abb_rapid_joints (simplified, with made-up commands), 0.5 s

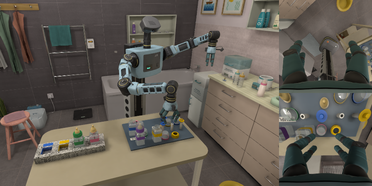R joints 60 40 -52 79 -116 102 144, 552 -271 144, 0 0 -100, 43 90 0, 49, tips 19 -32 131, 19 33 131, -19 32 131, -19 -32 131. L joints 130 70 -106 99 -73 109 -29, 429 368 367, 0 0 -100, 52 -86 0, 112, tips 19 66 131, 19 -66 131, -19 -66 131, -19 66 131. Torso joints 722. Base. Camera 1121 -1015 757, -68 60 -42, 66 75 0
T_ROB_R: MoveAbsJ [60.3,40.3,-52.1,79.2,-115.6,101.8,144.1], v10, fine, tool0;
T_ROB_R: g_MoveTo 48.9;
T_ROB_R: Set_thumb [18.9,-32.4,130.7];
T_ROB_R: Set_index [18.6,32.7,130.8];
T_ROB_R: Set_middle [-18.6,32.5,131.1];
T_ROB_R: Set_ring [-18.6,-32.5,130.9];
T_ROB_L: MoveAbsJ [130.4,70.1,-106.1,99.4,-72.9,109.3,-28.6], v10, fine, tool0;
T_ROB_L: g_MoveTo 111.7;
T_ROB_L: Set_thumb [18.6,66.1,131.0];
T_ROB_L: Set_index [18.6,-66.1,131.1];
T_ROB_L: Set_middle [-18.6,-66.1,131.0];
T_ROB_L: Set_ring [-18.6,66.1,131.0];
Set_torso [722.4];
Set_base [0.0,0.0,0.0];

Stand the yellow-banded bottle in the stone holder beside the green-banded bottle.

T_ROB_R: MoveAbsJ [60.8,39.4,-52.4,78.5,-115.9,102.0,144.3], v200, fine, tool0;
T_ROB_R: g_MoveTo 48.5;
T_ROB_R: Set_thumb [18.9,-32.3,130.7];
T_ROB_R: Set_index [18.6,33.0,130.8];
T_ROB_R: Set_middle [-18.6,32.8,131.1];
T_ROB_R: Set_ring [-18.6,-32.1,130.9];
T_ROB_L: MoveAbsJ [130.0,70.2,-106.4,98.6,-73.2,109.1,-29.7], v200, fine, tool0;
Set_base [-27.9,-73.9,0.0];
